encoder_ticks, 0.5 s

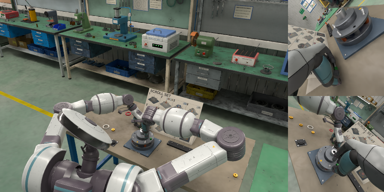R joints -22 125 69 132 75 -63 64, 625 -123 140, 0 0 -100, 95 31 0, 17, tips 22 39 153, 33 76 155, 9 77 155. L joints 125 27 -95 75 121 -59 -68, 849 -25 1, 17 -4 -98, 23 97 0, 18, tips 24 -31 133, 26 -83 135, 9 -54 93. Torso joints 307. Base. Camera -525 -457 1104, 83 25 -50, 29 -96 0
1795,3467,2831,3546,2905,1329,2771,17,22,39,153,33,76,155,9,77,155,3475,2352,970,2899,3421,1375,1277,18,24,-31,133,26,-83,135,9,-54,93,307,0,0,2048

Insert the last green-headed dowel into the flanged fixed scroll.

1795,3467,2831,3545,2905,1329,2771,17,21,38,154,33,76,155,9,77,155,3475,2357,970,2904,3419,1375,1277,15,24,-33,132,26,-82,135,9,-54,86,307,0,0,2048
